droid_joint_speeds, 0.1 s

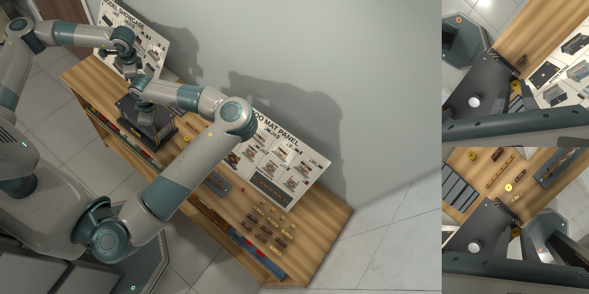R joints 112 19 -108 120 -77 71 158, 468 -30 149, 0 0 -100, -89 -45 0, 25. L joints 91 34 -85 103 -88 96 -160, 598 151 148, 0 1 -100, 75 66 0, 26. Torso joints 631. Base. Camera 73 -467 1141, 42 15 -89, 50 -86 9

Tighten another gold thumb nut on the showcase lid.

[0.00, 0.00, 0.00, 0.00, 0.00, 0.00, 0.00, 0.86, 0.00, 0.01, 0.00, 0.01, 0.00, 0.00, 0.00, 0.85, 0.000, 0.000, 0.000, 0.00]
